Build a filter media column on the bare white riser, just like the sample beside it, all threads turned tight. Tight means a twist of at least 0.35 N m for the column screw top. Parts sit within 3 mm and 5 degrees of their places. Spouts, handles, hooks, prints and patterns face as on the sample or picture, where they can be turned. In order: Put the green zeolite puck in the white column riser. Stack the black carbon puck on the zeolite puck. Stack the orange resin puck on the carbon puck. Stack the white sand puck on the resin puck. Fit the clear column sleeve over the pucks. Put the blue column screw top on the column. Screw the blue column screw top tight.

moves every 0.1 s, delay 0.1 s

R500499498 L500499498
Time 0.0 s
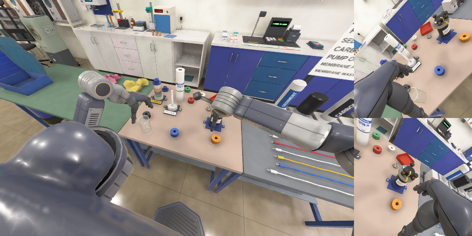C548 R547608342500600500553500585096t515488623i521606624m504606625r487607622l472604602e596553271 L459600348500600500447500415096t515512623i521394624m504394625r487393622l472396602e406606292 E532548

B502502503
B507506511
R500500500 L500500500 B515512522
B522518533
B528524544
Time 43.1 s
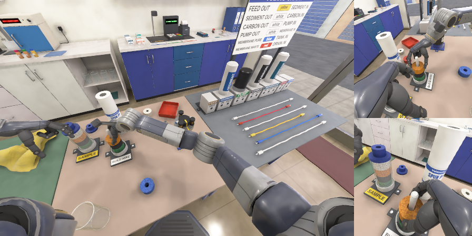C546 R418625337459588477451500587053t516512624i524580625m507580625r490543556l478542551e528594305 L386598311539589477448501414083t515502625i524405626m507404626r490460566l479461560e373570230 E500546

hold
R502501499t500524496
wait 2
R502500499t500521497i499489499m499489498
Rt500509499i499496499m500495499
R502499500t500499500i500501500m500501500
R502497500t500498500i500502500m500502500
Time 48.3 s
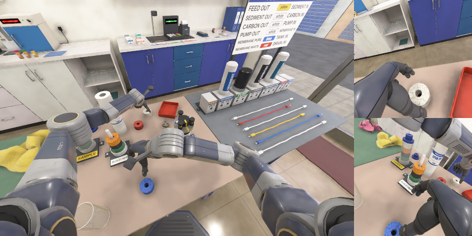C546 R460616300474594476431500573083t515498625i523596625m506596625r490540566l479539560e560606301 L444640412526594521564500423081t515502625i524406626m507405626r490460566l479461560e416574309 E500546

L501518498m500504500
L501518499t500498500i500501500
L501514499t500499500i500501500
L501507498t500491500i500505500m500504499r500499498l500500498
L501503498t500500499i500501500m500501500r500499500l500501500
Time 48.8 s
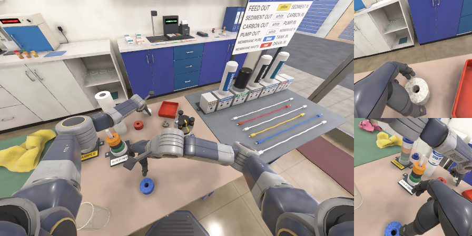C546 R460616300474594476431500573083t515498625i523596625m506596625r490540566l479539560e560606301 L444648412526594521564500423074t515498625i524409626m507409626r490460566l479461560e418579309 E500546

Lt500492500i500505500m500505499r500500499l500500499
Lt500503500i500498500m500498500r500500501l500500501
Lt500503500
Lt500498500i500504500m500504501r500500501
Lt500490500i500511500m500512500
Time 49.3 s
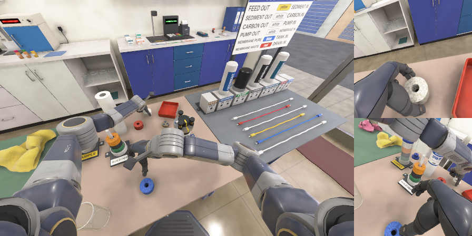C546 R460616300474594476431500573083t515498625i523596625m506596625r490540566l479539560e560606301 L444649412526594521564500423069t515495625i524412626m507411625r490459566l478461560e418579309 E500546

L501500498i500511500m500512500
L501501498t500491500i500511500m500511500
Lt500497499i500501499m500501499
L501495498t500487498i499503499m500504498r500500497l501499498
L502486497t501477497i499507499m499507497
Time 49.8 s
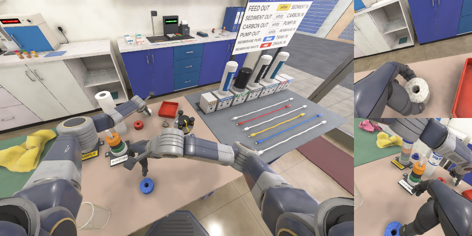C546 R460616300474594476431500573083t515498625i523596625m506596625r490540566l479539560e560606301 L444649411526594521564500423055t515489624i524419625m507420625r490460565l479461559e418579309 E500546

L506474489i499510499m499510498r500500497l501500497e486483497
L512466477500501500500t502476496i499514498m500514497r500500497l500500498e479476496
L515464466500502501500r500500497l500500498
L516465460500502501500r500500497l500500498
L514467457500503500500r500500497l501499498
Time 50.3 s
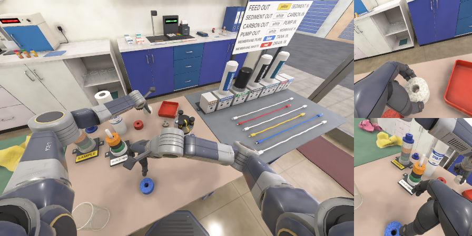C546 R460616299474594476431500573083t515498625i523596625m506596625r490540566l479539560e560606301 L449633400525594521563501422053t515488624i524420625m506421625r490460561l479460556e409570306 E500546

L510468455499503500500e475481483
L506469454499503500500r500499497l500499498e475479482
L502470454499504499500e475480478
L497471453499504499500e476480475
L492471453500504500500r499499499l500499498
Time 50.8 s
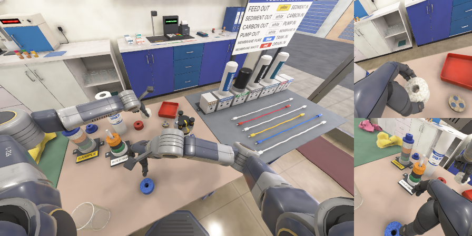C546 R460617300474594476431500573083t515498625i523596625m506596625r490540566l479539560e561606301 L452618376527594520558500419053t515488624i524420625m506421625r490459557l479459552e394560296 E500546

L486472454500504500500
L480472456499504500500e475483460
L475475458499504500500r500499499e477482454
L471477460500504500500
L466479463500504500500
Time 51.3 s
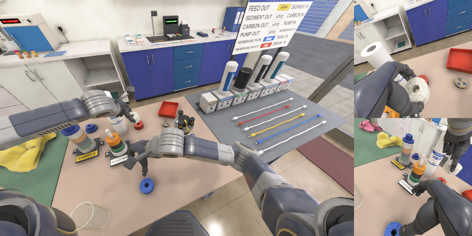C546 R460616300474594476431500573083t515498625i523596625m506596625r490540566l479539560e560606301 L439601350528594518552501415053t515488624i524420625m506421625r490458556l478458551e377548268 E500546

L461482467499503500500
L460488472499503500500e491499442
L463493478500503500500e496502449
L474500486
L486505493
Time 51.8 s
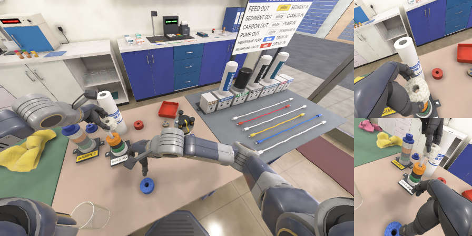C546 R460616300474594476431500573083t515498625i523596625m506596625r490540566l479539560e561606301 L420596337529594516548500412053t515488624i524420625m506421625r490457556l478458551e373548243 E500546

L494504497
hold
hold
hold
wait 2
L500503501
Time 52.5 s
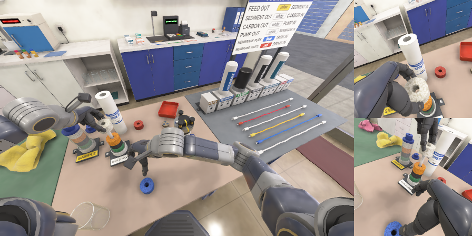C546 R460616300474594476431500573083t515498625i523596625m506596625r490540566l479539560e561606301 L417598336529594516548500412053t515488624i524420625m506421625r490457556l478458551e372550238 E500546

L498507502499500501500
L499509501
L500510500
L501514499
L501518498e499509501
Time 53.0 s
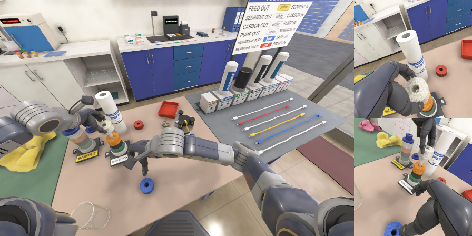C546 R460616300474594476431500573083t515498625i523596625m506596625r490540566l479539560e561606301 L416602337528595515548499412053t515488624i524420625m506421625r490457556l478458551e372553239 E500546

L501523498e499511501
L501525499e498516500
L501520499e499516502
L501513499e499509501
L501508499
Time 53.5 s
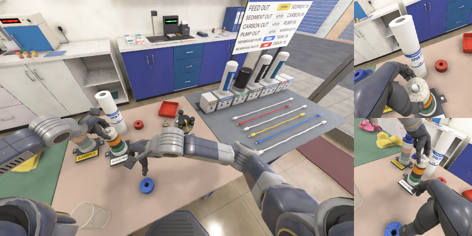C546 R460616300474594476431500573083t515498625i523596625m506596625r490540566l479539560e561606301 L416615337528595515548499412053t515489624i524421625m506421625r490457556l478458551e372561239 E500546

L501504499
L501501499
hold
hold
R505497501501501500500 L501500499t501488499i499506500m500506499
R510493503501502499500 L501499499t499500500i500501500m500501500
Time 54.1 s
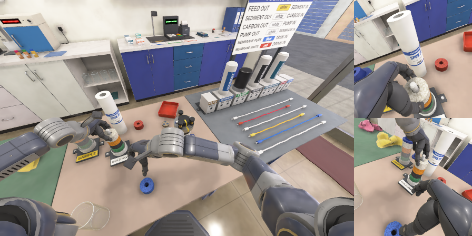C546 R460616300474594476432500573083t515498625i523596625m506596625r490540566l479539560e561606301 L416617337528595515548500412053t516489624i524420625m506421625r490457556l478458551e371561240 E500546

R517488507502504497500 L501498498t500501500i500499500m500499500
R525484511503506496500 L500497498t500502500i500497500m500497500
R532480514504508495500e511488506 L499492498t500503500i500496500m500496500
R535478515505509494500 L497485497t500507500i500492500m500491500r500501502l500501501
R532479513504508495500 L495479495t500513500i500485500m500484500r500502506l501502505
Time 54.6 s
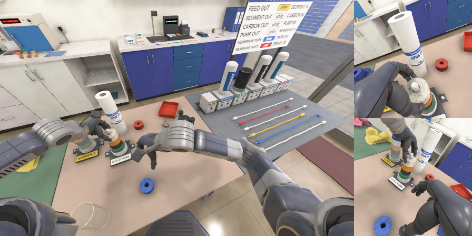C546 R473608306479596484440500580083t515498625i523596625m506596625r490540566l479539560e567599304 L416614337528595515548500412061t515493624i524416625m506417625r490458556l478458551e372559238 E500546

R527481511503507495500 L495475493500501500500t500515499i499483500m500482500r500501505l500501504e501483488
R520487507502505496500 L502474489500507499500l501502503e503483486
R512492504502503498500 L508476485499512498500t500505500r500500502l500501504
R506496501 L513481482498516498500i500499500r500500502l501501504
L515485480498518498500r500500502l500499503
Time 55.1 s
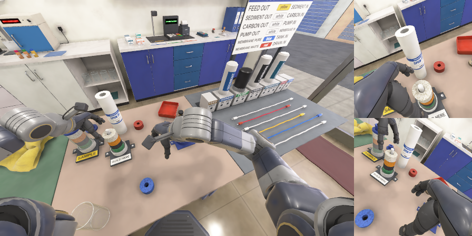C546 R484601312484598491448499586083t515498625i523596625m506596625r490540566l479539560e570594306 L416601331531594510536498407096t515510624i524398625m507398625r490459562l478461557e373552230 E500546

L515489480499518497500r500500502l500500502
L514491480499518497500r500500502
L513493480498518497500r500500502
L512494481498518498500e500511495
L511495481498518498500r500501501e500510498
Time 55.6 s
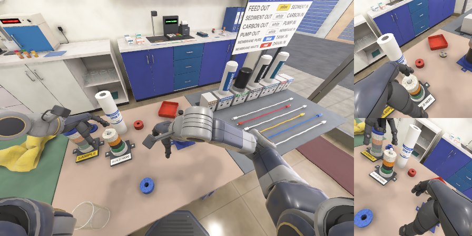C546 R484601312484598491448500586083t515498625i523596625m506596625r490540566l479539560e570594307 L424596320537593495502494400096t515509624i524397625m507398625r490459565l478461560e374559224 E500546

L511496480498518498500e500512500
L510498480498518497500e500512501
L509499480498518497500
L507499480499518498500
L507499480499518498500
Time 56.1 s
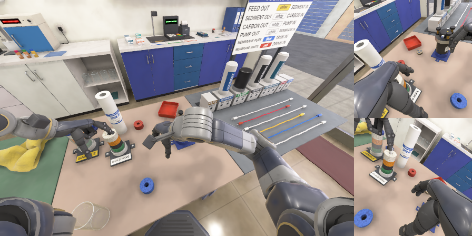C546 R484601312484598491448500586083t515498625i523596625m506596625r490540566l479539560e570594307 L428595309537591480468492406096t515509624i524397625m507398625r490460566l478461560e374566224 E500546

L507500480498518498500
L506501480498518498500
L505502480498518498500e499505505
L504502480498518497500e499504505
L503503480498518498500
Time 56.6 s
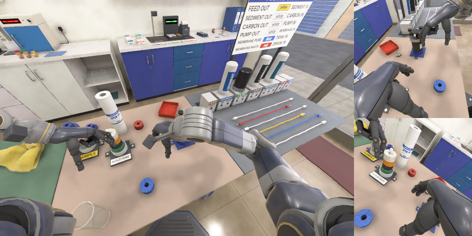C546 R484601312484598491448500586083t515498625i523596625m506596625r490540566l479539560e570594306 L431596298532589466440491421096t515509624i524397625m507398625r490460566l478461560e374570226 E500546

L503504480498518498500
L502505479498518498500
L501505479498517498500
L500505479498517498500e500504504
L499506479498518498500e500504505
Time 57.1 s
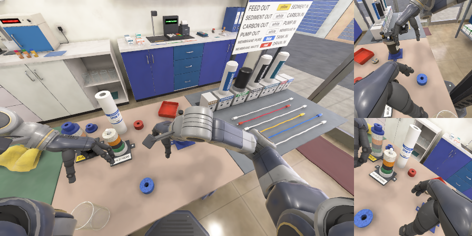C546 R484600312484598491448500586083t515498625i523596625m506596625r490540566l479539560e570594307 L431598287522586454416492446096t515509624i524397625m507398625r490460566l478461560e374574228 E500546

L498508478498518498500e500505503
R501500499 L497509478498518498500e500504502
L496509479498518498500e498493501
L495510479499518498500e497482499
L493512477499518497500e497476497
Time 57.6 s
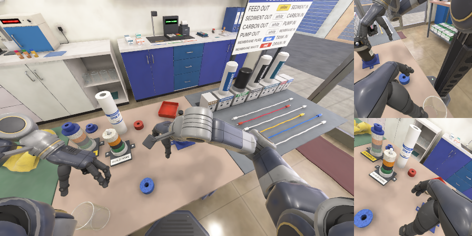C546 R484601312484598491448499586083t515498625i523596625m506596625r490540566l479539560e571594306 L428604274506584445402495482096t515509624i524397625m507398625r490460566l478461560e374572229 E500546

L492513477498517498500e498478500
L492514479498516498500e498482500
L492516482499515498500e499487503
L494514487500510499500e499490501
Re499502501 L497511492500506500500e499493502
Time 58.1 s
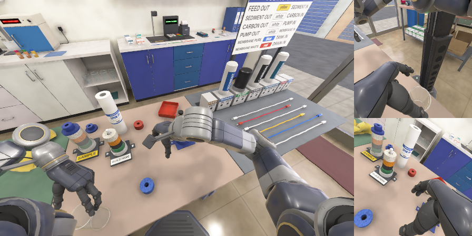C546 R484601312484598491448499586083t515498625i523596625m506596625r490540566l479539560e570595307 L422612263493582443401500512096t515509624i524397625m507398625r490460566l478461560e373563228 E500546

L499505496e500499503
Le500499502
L501500499
hold
hold
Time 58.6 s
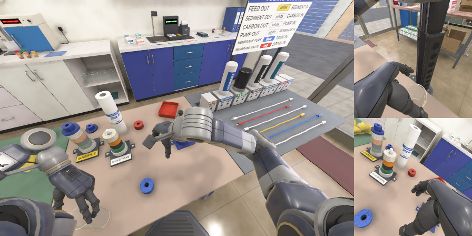C546 R484601312484598491448500586083t515498625i523596625m506596625r490540566l479539560e570594306 L421614262491582443401500516096t515509624i524397625m507398625r490460566l478461560e373562229 E500546

hold
hold
L501500500
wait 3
L502507498t500495500i500505500m500505500e498494503
L502514498e499492506
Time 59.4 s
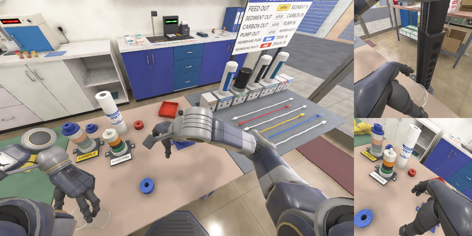C546 R484601312484598491448499586083t515498625i523596625m506596625r490540566l479539560e570594306 L422615262491582443401500516096t515509624i524398625m507398625r490460566l478461560e373563229 E500546

L501519499500500499500t500498500i500501500m500501500e498492506
L501520499t500492501i500503500m500504500r500500499l501500499e498493507
L501516498t500499500i500501500m500501500r500499500l501500500e499497506
L501509499
L501503499r500500501
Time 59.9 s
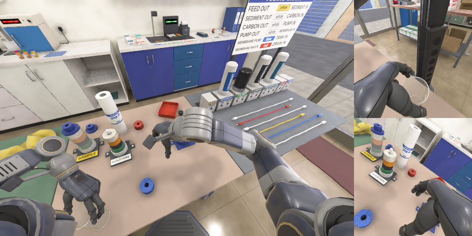C546 R484601312484598491448500586083t515498625i523596625m506596625r490540566l479539560e570594307 L422624262492582443401501516084t515502624i524403626m506403625r490459566l479461560e372559232 E500546

L501500499
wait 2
L501500499t500491500i500508500m500508500
L501501499t500487500i500512500m500512500
L501502499t500488500i500511500m500512500
Lt500488500i500511500m500512500
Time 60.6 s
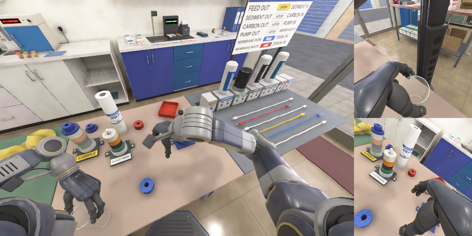C546 R484601312484598491448500586083t515498625i523596625m506596625r490540566l479539560e570594307 L422625262492582443401501516070t515496624i524410626m506410625r490460566l479461560e372559232 E500546

L501495499t499496500i499500500m500501500
L503488501500498501500t499490500i499502500m500502499r500500498l500500498
L513484511500494500500t501483499i499504500m500505499r500500497l500500497
L523482523500489500500t501483499i500507500m500508499r500500497l501500497e498497514
L527481531500485500500t501483499i500509500m500510499r500500497l501500497e498496518
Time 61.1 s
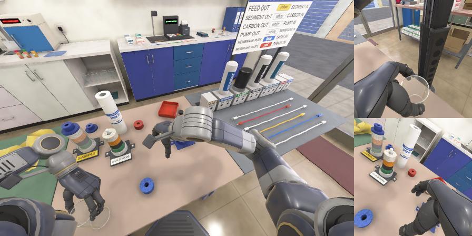C546 R484600312484598491448499586083t515498625i523596625m506596625r490540566l479539560e570594307 L426620266495582443400501509065t515492624i523413626m506412625r490460564l479461558e372558235 E500546

L526480535500483500500r500500497e499497519
L522479536500482500500r500500497l500500498e499495515
L518478535500482500500r500500497l500500498e500494514
L513477535501482500500e501491512
L509476534501482500500t502483499r500499497l500499498e501490508
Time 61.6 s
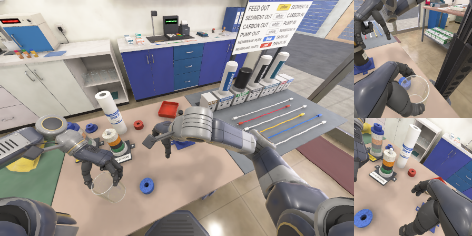C546 R484601312484598491448499586083t515498625i523596625m506596625r490540566l479539560e570594306 L438609285514582444403500476064t515492624i524414626m507413625r490460559l479461554e372555244 E500546

L505474534500482500500
L502473534500482500500e500500505
L498472533500482500500r499499499l500499499e499504502
L494471533500482500500e499506503
L490470532501482500500e500501503
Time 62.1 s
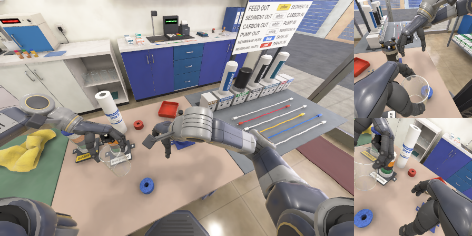C546 R484601312484598491448499586083t515498625i523596625m506596625r490540566l479539560e570594306 L439594305532582452417500445064t516492624i524414626m507413625r490459557l479459552e372554246 E500546

L487470532501482500500r500498499l500499499e500503505
L483469531500482500500
L479469531500482500500
L475470530500483500500
L472474529500483500500e501496506
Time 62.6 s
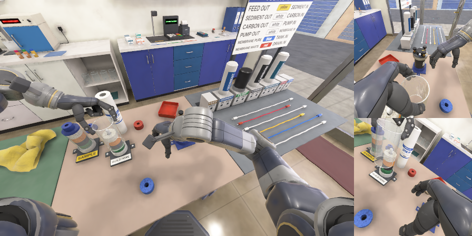C546 R484601312484598491448499586083t515498625i523596625m506596625r490540566l479539560e570594306 L431579323545582465438500421064t516492624i524414626m507413625r490457556l478458551e372552248 E500546

L470483526500484500500
L471493521500487500500
L481503512500492501500
L493509504
L500507500
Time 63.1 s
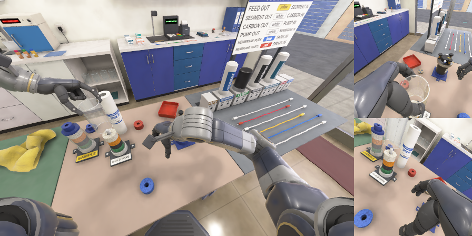C546 R484601311484598491448500586083t515498625i523596625m506596625r490540566l479539560e571594306 L416573337553582477461499408064t516492624i524414626m507413625r490457556l478458551e373551250 E500546

L501502499501500500500
hold
hold
hold
hold
L504505499501500501500
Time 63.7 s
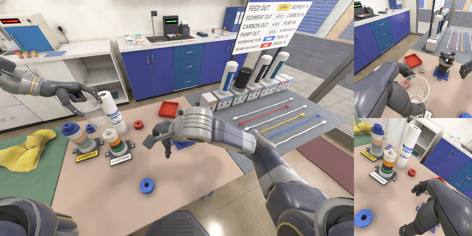C546 R484601311484598491448500586083t515498625i523596625m506596625r490540566l479539560e570594306 L416574337553582478461500408064t516492624i524414626m507413625r490457556l478458551e372552250 E500546

L505512499
L504518498501500501500e499508498
L501522499e499509498
L501519499e499509498
L501515499e500506501
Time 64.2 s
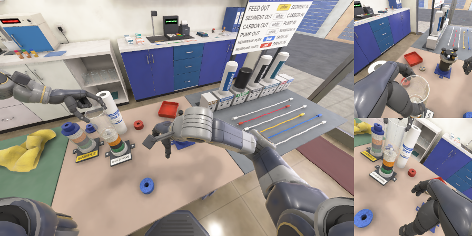C546 R484601312484598491448500586083t515498625i523596625m506596625r490540566l479539560e571595306 L417585337552583479461501408064t516492624i524414626m507413625r490457556l478458551e372557248 E500546

L501519498
L501524499
L501529499
L501533498e500516498
L501534499e501516500
